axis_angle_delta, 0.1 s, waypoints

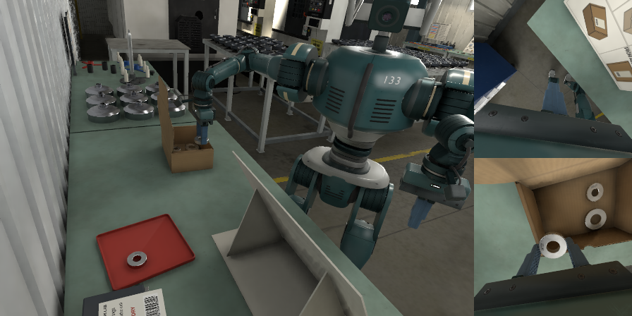R 171 -490 967, 1 0 -100, -63 -78 -1, 50. L 350 202 1050, 1 -1 -100, 0 -100 1, 0. Base. Camera 992 82 1454, -78 -39 -49, -50 86 9

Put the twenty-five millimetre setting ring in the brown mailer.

right position: -2.1 -2.6 -0.2; rotation: -0.69 0.70 -0.17 0.3; gripper: 4.1
left position: 0.0 0.0 -0.1; rotation: 0.78 -0.63 -0.06 0.6
base: 0.0 0.0 0.0
